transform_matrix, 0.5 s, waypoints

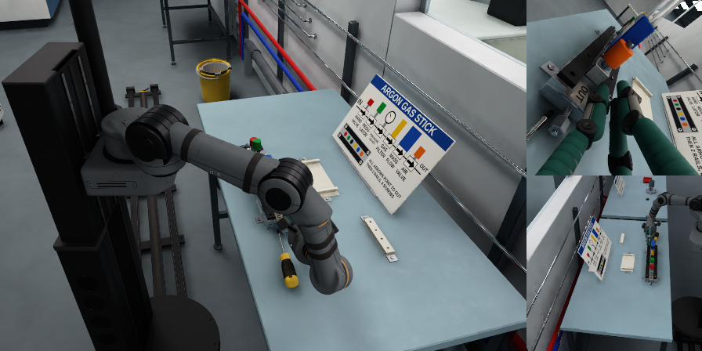R 448 14 61, -26 95 -17, -4 17 99, 13. Base. Camera 384 -911 846, -1 81 -59, 100 1 0
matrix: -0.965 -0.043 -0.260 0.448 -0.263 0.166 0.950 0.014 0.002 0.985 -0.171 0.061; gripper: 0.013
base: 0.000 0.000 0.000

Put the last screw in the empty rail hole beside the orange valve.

matrix: -0.965 -0.043 -0.259 0.448 -0.263 0.167 0.950 0.013 0.002 0.985 -0.172 0.061; gripper: 0.029
